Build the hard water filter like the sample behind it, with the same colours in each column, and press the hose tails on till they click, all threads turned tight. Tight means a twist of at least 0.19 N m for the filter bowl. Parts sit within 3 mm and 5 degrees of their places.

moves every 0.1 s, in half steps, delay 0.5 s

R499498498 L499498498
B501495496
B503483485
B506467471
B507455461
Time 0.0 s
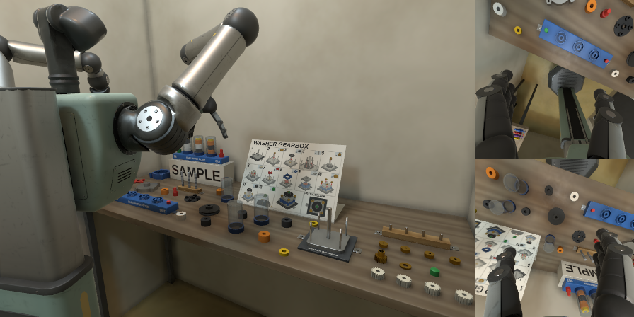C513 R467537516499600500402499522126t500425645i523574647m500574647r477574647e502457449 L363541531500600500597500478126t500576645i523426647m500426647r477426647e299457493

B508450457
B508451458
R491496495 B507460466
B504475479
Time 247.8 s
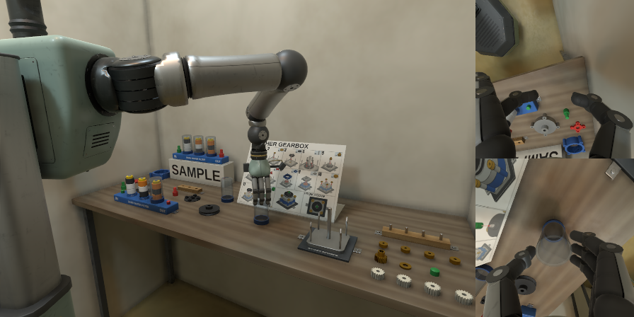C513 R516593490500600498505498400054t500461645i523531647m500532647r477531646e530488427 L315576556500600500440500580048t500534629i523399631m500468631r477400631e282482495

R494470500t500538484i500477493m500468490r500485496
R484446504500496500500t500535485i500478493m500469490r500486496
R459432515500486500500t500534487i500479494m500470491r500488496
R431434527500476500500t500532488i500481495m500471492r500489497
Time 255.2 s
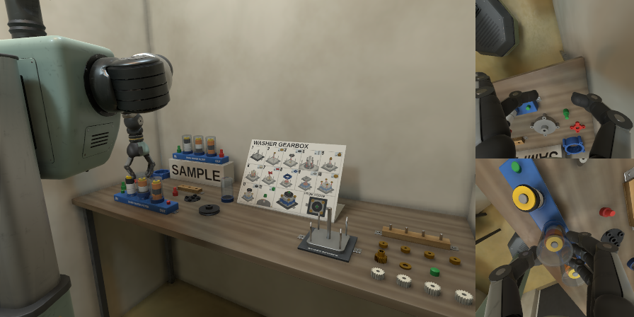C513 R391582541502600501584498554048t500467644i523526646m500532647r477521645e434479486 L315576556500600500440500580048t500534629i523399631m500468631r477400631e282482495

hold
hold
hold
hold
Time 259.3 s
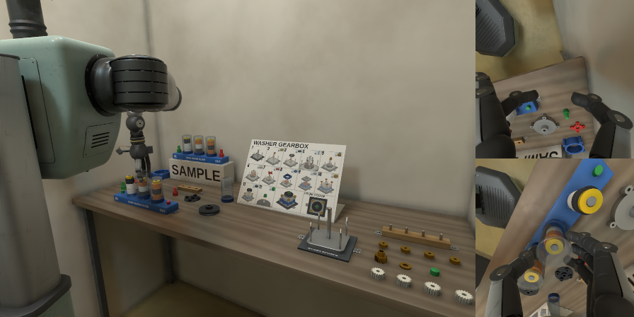C513 R391584543500600502496498600048t500467645i523526646m500532647r477521645e439501488 L315576556500600500440500580048t500534629i523399631m500468631r477400631e282482495

hold
hold
R500498496
R503498497
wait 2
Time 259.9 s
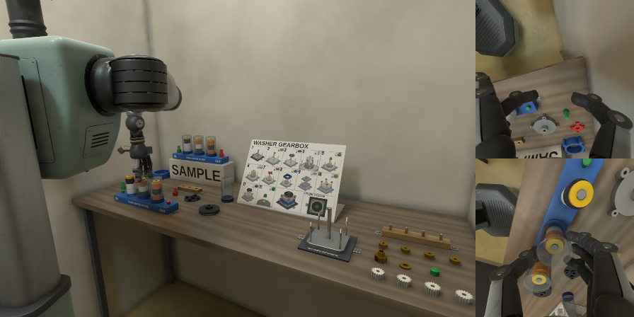C513 R391584543500600502507498600048t500467645i523526646m500532647r477521645e440500488 L315576556500600500440500580048t500534629i523399631m500468631r477400631e282482494

hold
R499500492t500517496i500491498m500482496r500496499
R498502490500496500500t500507499i500496500m500493499r500499500
Rt500499500i500501500m500500501r500501500e493494499
R498500490500496500500m500501500
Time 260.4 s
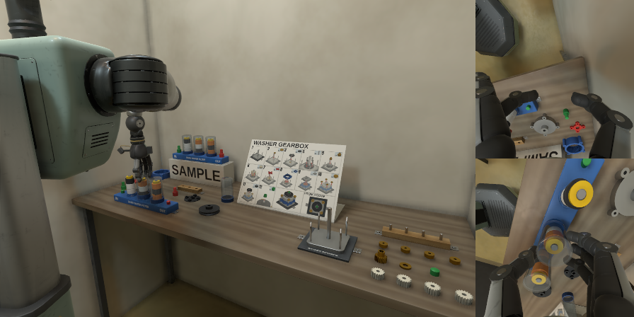C513 R391584543500600502507498600048t500466645i523526646m500532647r477521645e439500488 L314576556500600500440500580048t500534629i523399631m500468631r477400631e282482495

R499502492500490500500t500499500
R500502494498478501500t500499500i500500499r500501500e491486499
R500500496498444501500t500497500i500501500m500501500r500502500e493460503
R500498496500410500500t500493500i500507500m500505499r500509500e491444499 Le507498506
R503496497500396500500t500493500i500511500m500507499r500517500e491450499
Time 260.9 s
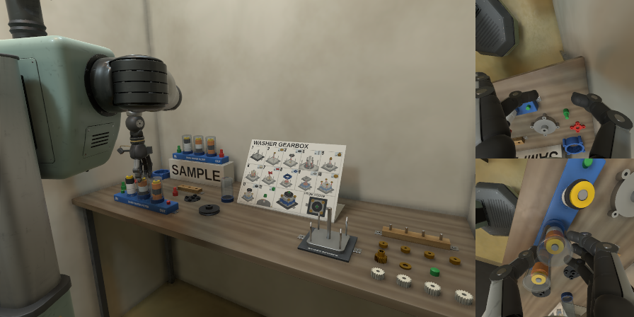C513 R391584542500600502505498600050t500466645i523528647m500534647r477522646e440500488 L315576556500600500440500580048t500534629i523399631m500468631r477400631e282482495

R506498498498394501500t500495500i500509500r500518500
R506500500498394501500t500498500i500505500m500501500r500510501
R505496502500394500500m500498500r500502501
R504498500500396500500
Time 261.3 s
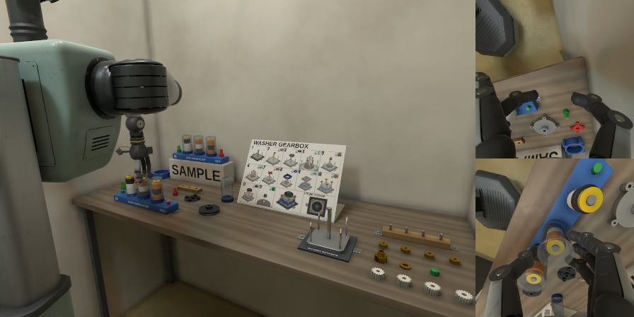C513 R391584542499600502484498599053t500465645i523529646m500536647r477524646e440495488 L315577556500600500440500580048t500534629i523399631m500468631r477400631e281484494

R502496499500392500500r500498500
R500498496500392500500e484502498
R500498496500394500500e487510499
R501500497498394501500e482510499
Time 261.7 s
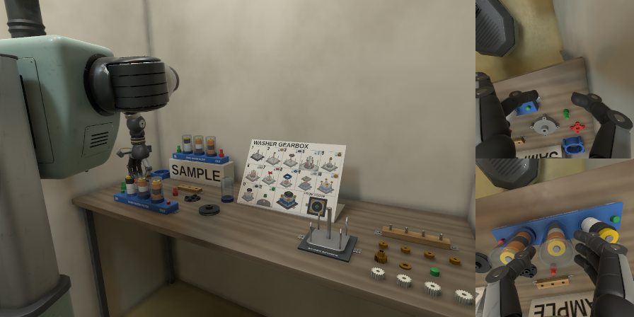C513 R391584542498600501417498556065t500459645i523539646m500542646r477541646e439486488 L314576556500600500440500580048t500534629i523399631m500468631r477400631e282482495

R502496499499394498500e482506499
R503498497499396498500e485510500
R502498495500392500500e487514499
R501498497500392500500e487512499
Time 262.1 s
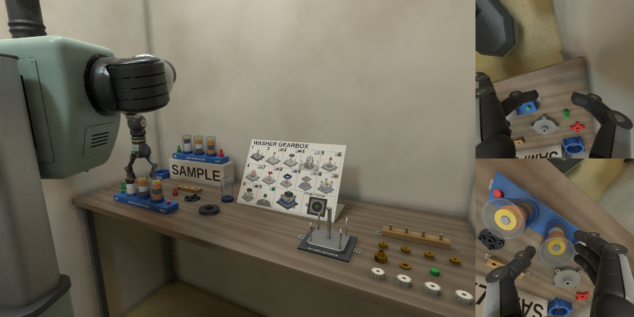C513 R391584542498600500402498479063t500459645i523539646m500540647r477540647e437483487 L315576556500600500440500580048t500534629i523399631m500468631r477400631e282482495

R503498497500394500500e486506497
R502498495499396498500e484504498
R502498495499394498500e487506499
R501498497498396501500e492510501
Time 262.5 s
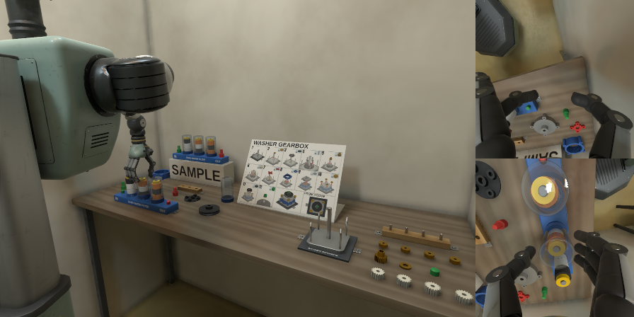C513 R391584542499600498447498415063t500459645i523539646m500540647r477539646e435484487 L315576556500600500440500580048t500534629i523399631m500468631r477400631e282482495

R505500496498392501500
R506500498500392500500e500502500
R503500497500392500500e496508500
R500498496500394500500e496506500
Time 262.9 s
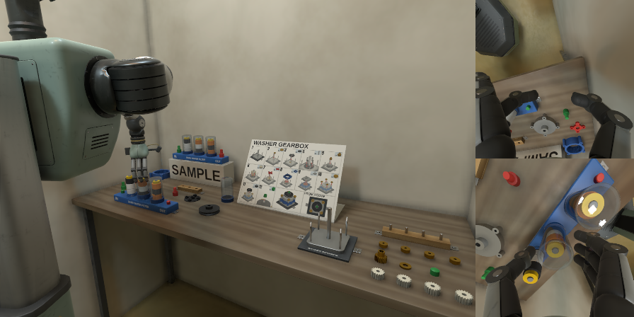C513 R391584542501600498526498403063t500459645i523539646m500540647r477539646e433484487 L315576556500600500440500580048t500534629i523399631m500468631r477400631e282483495

R503496497500396500500e503502501
R505498496500392500500
R504498498500400500500
R501498497500440500500
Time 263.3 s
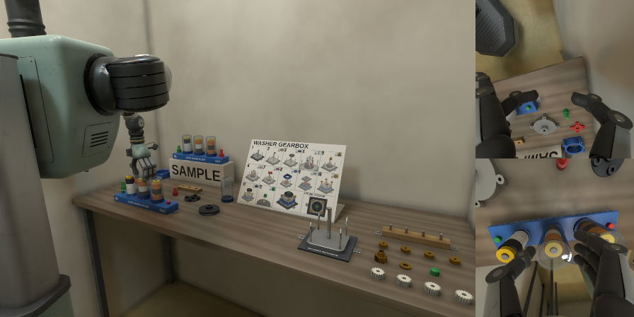C513 R391584542502600499587498452063t500459645i523539646m500540647r477539646e433484487 L315577556500600500440500580048t500534629i523399631m500468631r477400631e282483495

R500498496500478500500
hold
hold
Rt500502500i500498500m500498500r500498500
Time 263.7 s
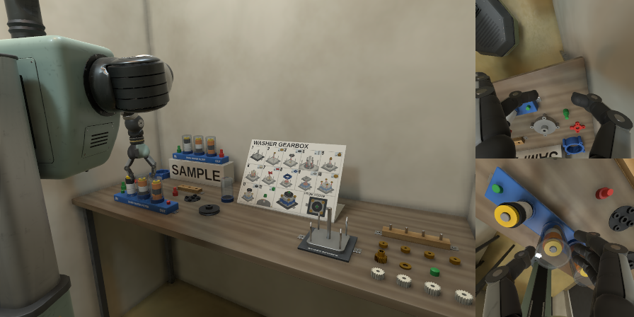C513 R391584542502600501595498531063t500459645i523539646m500540647r477539646e434483487 L314576556500600500440500580048t500534629i523399631m500468631r477400631e282482495

R503498497500504500500t500505500i500495500m500495500r500495500
hold
R501498497500504500500t500505500i500495500m500495500r500495500
R503498497500510500500t500499500i500495500m500495500r500495500
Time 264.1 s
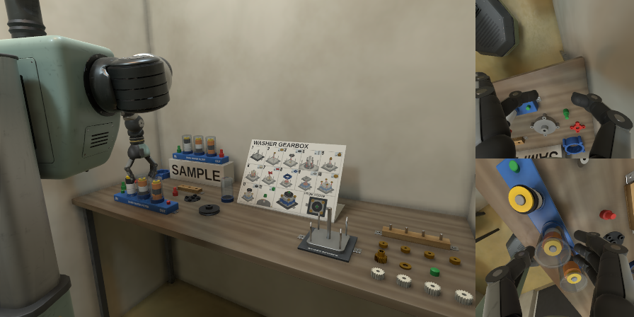C513 R391584542502600502583498555063t500459645i523539646m500540647r477539646e434480487 L315576556500600500440500580048t500534629i523399631m500468631r477400631e282482495

R503498497501522502500i500495500m500495500r500495500
R504498498501554502500t500506499i500498500m500498500r500498500
R503498497500588500500t500521495i500492498m500492498r500493498
R503500497500604500500t500537487i500484496m500484496r500485496
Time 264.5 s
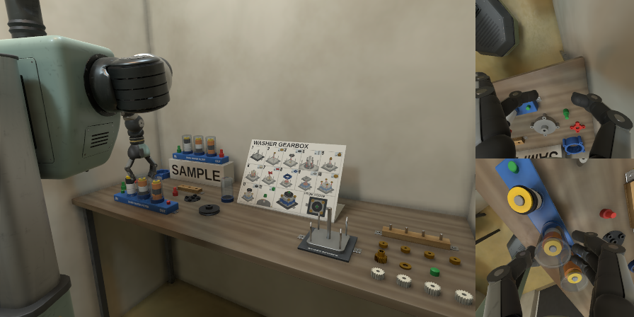C513 R391584542502600502584498554057t500462645i523535646m500536647r477535646e434481487 L315576556500600500440500580048t500534629i523399631m500468631r477400631e282482495

R504500498502608499500t500544481i500480494m500478494r500479494
R507498497502606499500t500537485i500487497r500486497
R507498497502608499500t500533487m500478495
R507498497500606500500t500527491i500491498m500482496r500490498e486514497
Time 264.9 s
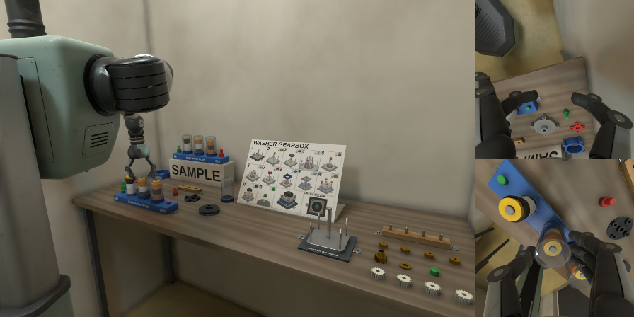C513 R391584542501600501597499526052t500462645i523531646m500532647r477531646e435482487 L315576556500600500440500580048t500534629i523399631m500468631r477400631e282482495

R507498497500608500500t500521495i500494499m500485498r500493499e490506502
R507498497502608499500t500518496i500496499m500487498r500496499e494504500
R507498497502608499500t500515497i500497499m500489498r500497499e497506503
R507500497502604499500t500513498i500498500r500498500e499504503
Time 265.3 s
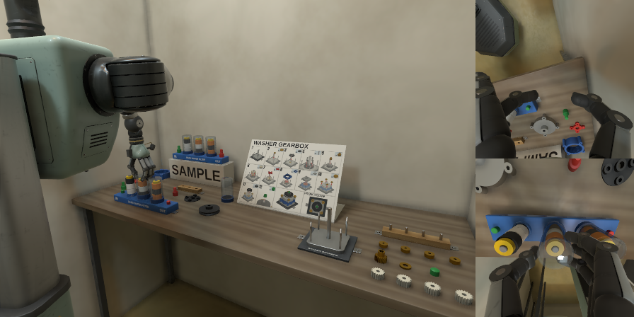C513 R390584542502600499585498448048t500468644i523524645m500533646r477524645e434489488 L314576556500600500440500580048t500534629i523399631m500468631r477400631e282482495

R507500497502606499500t500512498i500499500e500508500
R507498495502608499500t500511498m500487498e503504501
R507500495502606499500m500489499e502500499
R507500495502606499500t500510498m500490499r500498500e505504502
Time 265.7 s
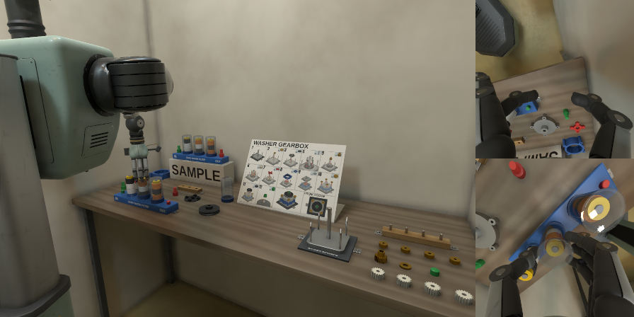C513 R391584543501600498520498402049t500467645i523524645m500533647r477525645e434490488 L314576556500600500440500580048t500534629i523399631m500468631r477400631e282482495

R505500496502606499500t500509499i500499500m500491499e503508503
R505500496502608499500t500508499e503506501
R505500496502606499500t500507499i500499500m500491499r500498500e503504501
R506500498502608499500m500492499r500499500e501506502
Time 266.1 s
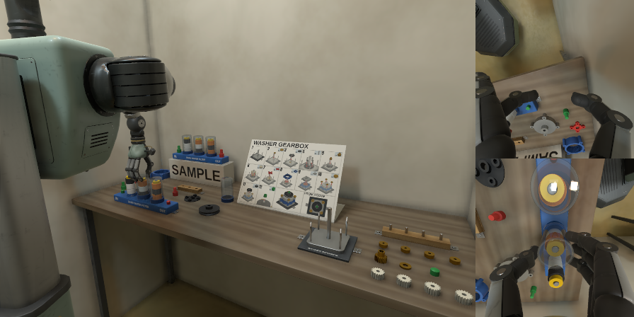C513 R391584543499600498443497418049t500467645i523525646m500534647r477526646e435491488 L315576556500600500440500580048t500534629i523399631m500468631r477400631e282482495

R506500498500608500500t500506499i500501500e498506501
R506500498500606500500t500505499m500493499r500500499e496502500
R504500498502606499500e493502499
R504500498502608499500i500499500m500489499r500499500e492506501
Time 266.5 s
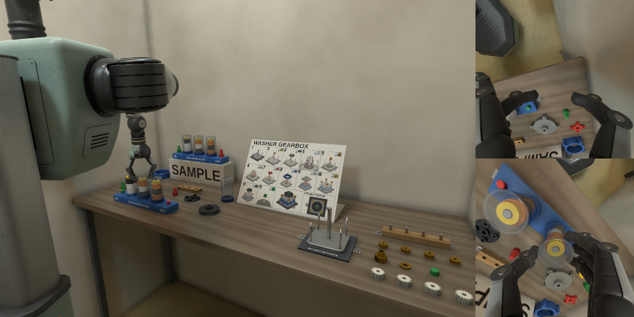C513 R391584542498600499401497484050t500467645i523526646m500534647r477526646e438491488 L315576556500600500440500580048t500534629i523399631m500468631r477400631e282483495

R504500498502608499500t500508498i500497499m500488498r500498500e488504498 Le506504504
R506500498502608499500t500511498i500495499m500487498r500496500
R506500498500598500500i500497500r500497500
R506500498500562500500i500497500
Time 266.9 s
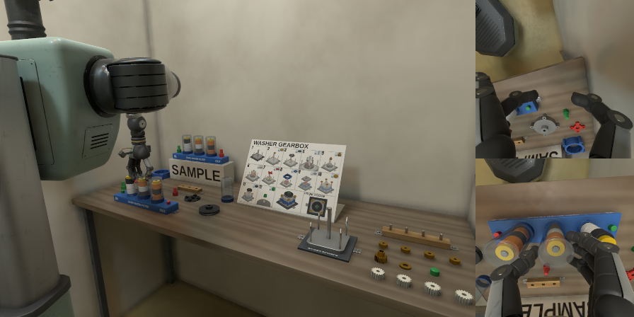C513 R391584542497600501421497561050t500467645i523527646m500535647r477527646e440491488 L315576556500600500440500580048t500534629i523399631m500468631r477400631e282483495

Rt500510498m500490499r500499500
Rt500509499i500499500m500492499r500501500
Rt500508499m500493499
R503498497500500500500t500507499
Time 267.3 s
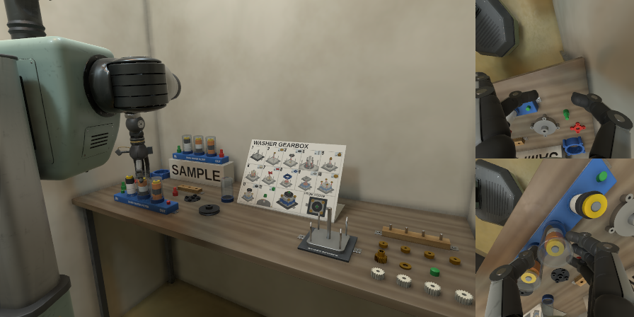C513 R391585542499600502489498599049t500467645i523526646m500533647r477525646e440492488 L314576556500600500440500580048t500534629i523399631m500468631r477400631e282483495

Rt500506499i500500499m500493499
hold
hold
R503498497500500500500
hold
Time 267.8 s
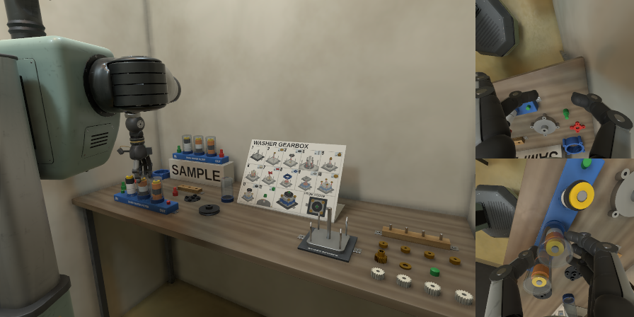C513 R391585542499600502507498600050t500466645i523526646m500534647r477526646e440494488 L314576556500600500440500580048t500534629i523399631m500468631r477400631e282482495

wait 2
Ri500499500m500493499
R504498498500498500500t500503500m500497500
R506500498502494499500t500499500i500501500m500500501e492494501
R506500498502488499500m500501500r500501500e494488500
R506500498500476500500
R504500498500446500500t500499500i500501500m500501500r500502500
R502496499500416500500t500499500i500502500m500502500r500503500
